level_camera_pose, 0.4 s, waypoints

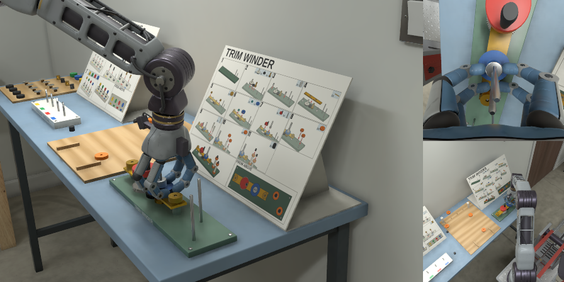R -113 475 995, -11 99 12, 72 0 69, 24, tips 18 -19 131, 18 21 131, -18 12 130, -18 -14 130. Base. Camera 1335, -2 35 94, 100 4 0
R472619499489599512572500569024t500500500i500500500m500500500r500500500 B500500500

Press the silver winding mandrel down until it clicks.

R472616499489599512572500569025t500499500m500492500r500506500
